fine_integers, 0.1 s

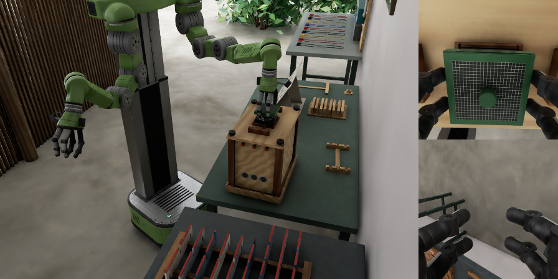R 330 -666 351, 26 -51 -82, -39 72 -57, 37, tips 18 -26 147, 18 27 146, -18 26 147, -18 -26 146. L 677 69 358, 0 -1 -100, 36 -93 1, 85, tips 18 50 147, 18 -50 146, -18 -51 147, -18 50 146. Base. Camera 1483 -1069 1085, -60 59 -54, 72 70 -4
32953,-66591,35087,-7000,27843,-8763,3733,1845,-2649,14657,1842,2684,14648,-1842,2605,14663,-1842,-2640,14648,67700,6898,35751,30791,5793,-29,8473,1829,5031,14670,1842,-5043,14650,-1842,-5081,14654,-1842,4967,14646,0,0,0

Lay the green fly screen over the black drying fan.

32949,-66585,35096,-6996,27841,-8763,3718,1851,-2658,14649,1842,2734,14670,-1842,2555,14673,-1842,-2584,14648,67633,6951,34182,30788,5797,2,7015,1829,4097,14668,1842,-3472,14652,-1842,-3503,14660,-1842,3113,14612,7,0,-3
